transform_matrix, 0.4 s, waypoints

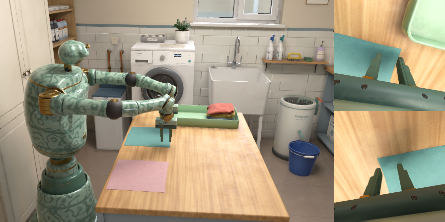R 636 -106 38, 0 0 -100, -100 1 0, 33. L 639 103 39, 0 -1 -100, 100 -3 1, 33. Base. Camera 703 -1603 778, -4 93 -36, 100 5 1
right matrix: -0.009 -1.000 0.002 0.636 -1.000 0.009 0.004 -0.106 -0.004 -0.002 -1.000 0.038; gripper: 0.033
left matrix: 0.027 1.000 0.005 0.639 1.000 -0.027 -0.011 0.103 -0.011 0.005 -1.000 0.039; gripper: 0.033
base: 0.000 0.000 0.000

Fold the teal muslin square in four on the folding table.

right matrix: -0.010 -1.000 0.003 0.636 -1.000 0.010 0.005 -0.107 -0.005 -0.003 -1.000 0.032
left matrix: 0.027 1.000 0.007 0.641 1.000 -0.026 -0.012 0.104 -0.012 0.007 -1.000 0.033
